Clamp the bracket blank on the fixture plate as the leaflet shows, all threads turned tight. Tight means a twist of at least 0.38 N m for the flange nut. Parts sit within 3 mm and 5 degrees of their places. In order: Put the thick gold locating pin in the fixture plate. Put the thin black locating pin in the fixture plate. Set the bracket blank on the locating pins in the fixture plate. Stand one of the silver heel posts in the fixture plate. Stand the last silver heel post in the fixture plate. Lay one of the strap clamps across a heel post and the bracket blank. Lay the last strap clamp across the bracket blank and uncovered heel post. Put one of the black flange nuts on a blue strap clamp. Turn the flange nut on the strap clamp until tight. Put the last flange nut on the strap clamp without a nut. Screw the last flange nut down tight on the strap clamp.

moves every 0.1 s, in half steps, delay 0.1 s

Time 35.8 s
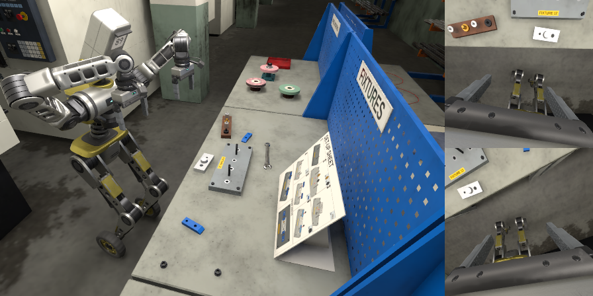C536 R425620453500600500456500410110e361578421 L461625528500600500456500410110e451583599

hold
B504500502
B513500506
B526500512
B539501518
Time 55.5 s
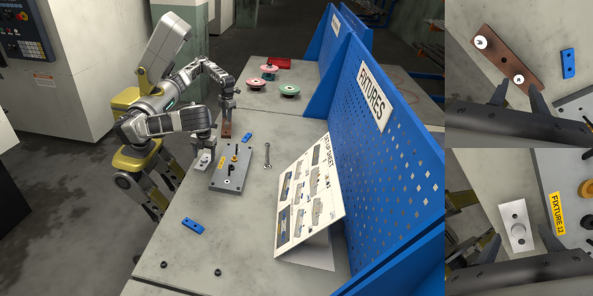C536 R484693489500600500594500465076e484602427 L511680566500600500551500414041e475624628

R500526500
R501512502
hold
hold
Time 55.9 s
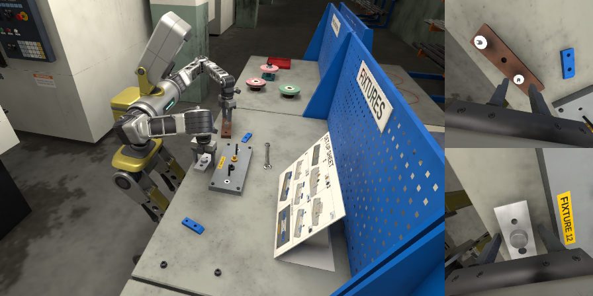C536 R484697489500600500594500465076e485604427 L511679566500600500551500414041e475624628

R499500498500498500460
R499500498500498500460
R500500500500500500460
R500500500500502500490
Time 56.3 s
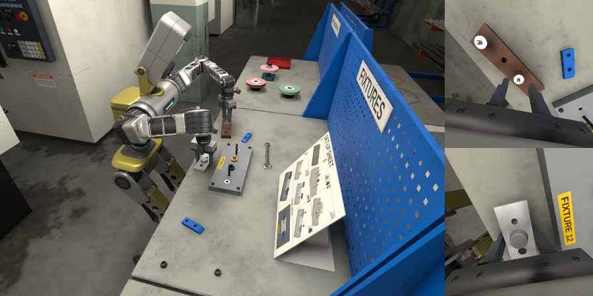C536 R484697489500600500594500465053e485605427 L511679566500600500551500414041e475624628

R500500500500500500490
R500500500500500500490
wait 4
R506476498500514500500
R513452498500534500500e484466492
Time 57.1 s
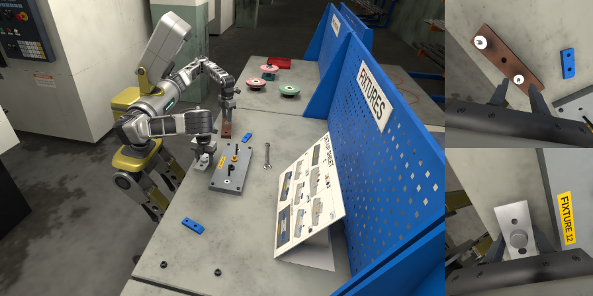C536 R484697489500600500594500465053e485605427 L511679566500600500551500414041e475624628

R526444496500564500500e480460490
R534450493500590500500e480466490
R540458491500602500500e483472493
R540464491500604500500e485474496
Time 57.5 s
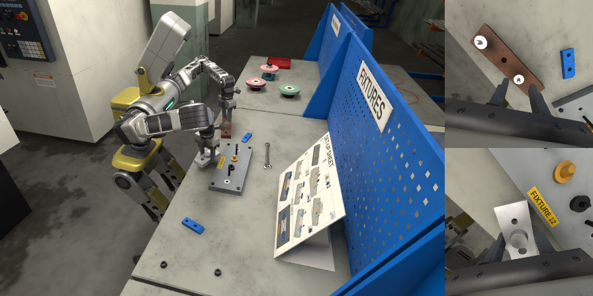C536 R490687488500600500563500422053e481596425 L511680566500600500551500414041e475623628

R540470491500606500500e487476499
R540474491500606500500e489478505
R541476492499604498500e490478507
R540478491499604498500e491478511
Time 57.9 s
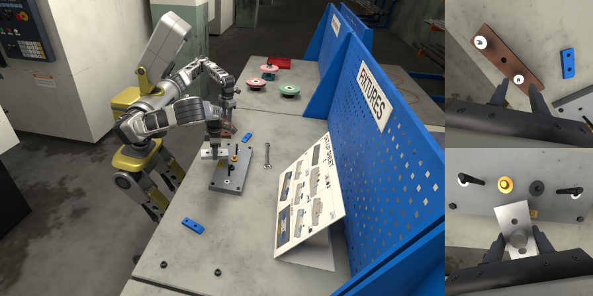C536 R498681486500600500499500400053e479593425 L511679566500600500551500414041e475623628

R540480491500604500500e492478513
R540482491502604499500e493480515
R540486491502604499500e494480519
R540488491500606500500
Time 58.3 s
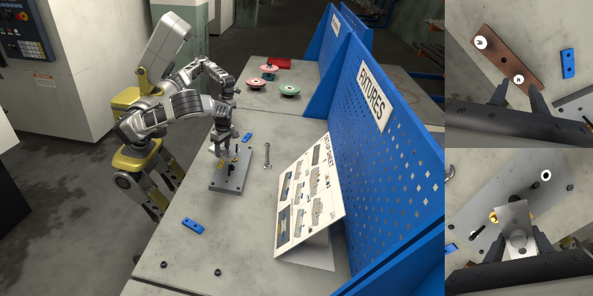C536 R506677484500600500430500429053e477588427 L511679566500600500551500414041e475623628

R539492492500606500500 L500500500
R539500492499600498500
R531514492499580498500e506496525
R521524495500556500500e509502523
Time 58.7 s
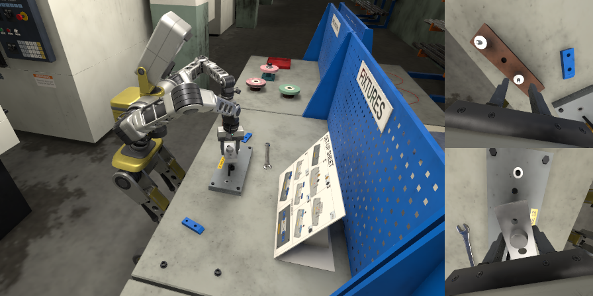C536 R515676482500600500400500497053e477585432 L511679566500600500551500414041e475623628

R510522497500530500500
R503512500
R500504500
hold
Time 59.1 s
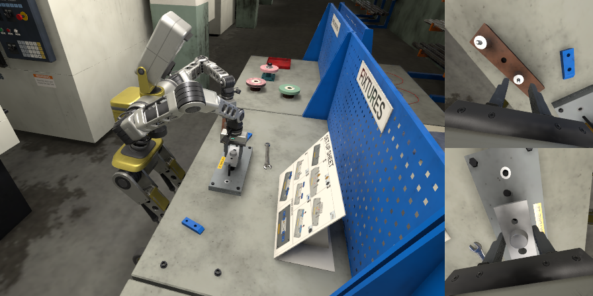C536 R518681481500600500403500524053e479586435 L512680566500600500551500414041e475623628

R500498500500500500500
hold
L500504500
R500500503 L501522502
R500504503 L501542504
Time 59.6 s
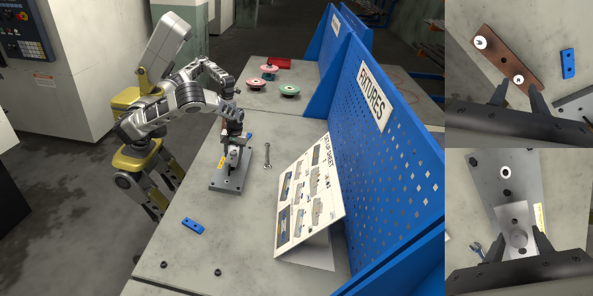C536 R518681481500600500403500524053e479586435 L512680566500600500551500414041e475624628

R501510502 L500546503
R500516500 L500538500
R500520500 L500524500
R500520500e509518496 L500512500
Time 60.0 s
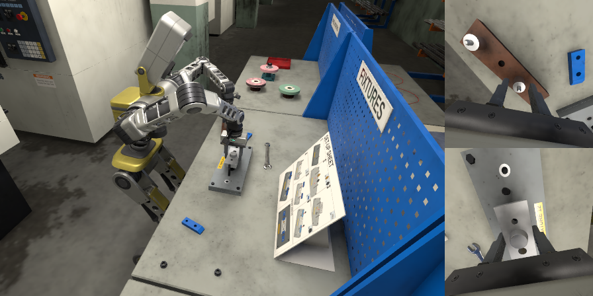C536 R518684482500600500403500524053e480588436 L512688566500600500551500414041e475625628

R500520500e510522490
R500518500e509520491
R500510500
hold
